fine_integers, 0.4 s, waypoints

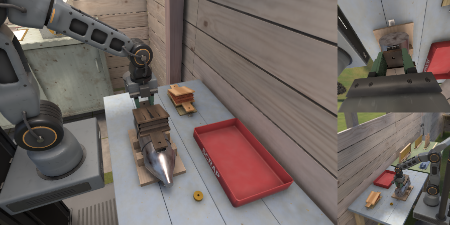R 375 48 159, 0 0 -100, 100 0 0, 38. Camera 290 -488 564, 24 73 -64, 95 -32 -1
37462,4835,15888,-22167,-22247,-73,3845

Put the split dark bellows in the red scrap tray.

38708,4192,18742,-22165,-22289,-102,0
